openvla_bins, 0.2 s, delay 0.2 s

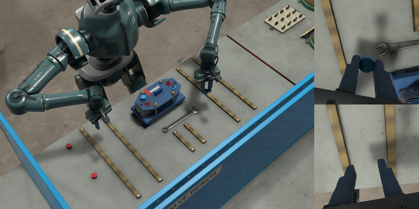R -252 87 1732, 1 60 80, -71 57 -42, 35. L 235 -69 1828, 5 71 70, -96 22 -16, 23. Base. Camera 2364, 0 -61 -80

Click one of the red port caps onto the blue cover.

94 143 130 129 117 114 81 96 116 123 128 125 126 0 128 128 128
